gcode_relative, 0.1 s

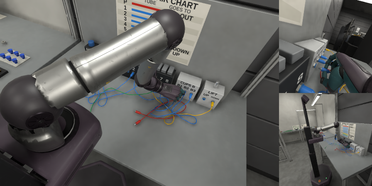R 565 -264 930, 39 -34 -85, 1 -93 37, 2, tips 19 34 106, 20 55 108, 6 45 62, -10 43 56, -22 42 51. Base. Camera -39 -272 1584, 61 23 -76, 42 -90 7

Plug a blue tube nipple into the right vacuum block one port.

G91 G1 X0.9 Y-0.4 Z0.1 A0.0 B0.7 C-2.0 S0.0
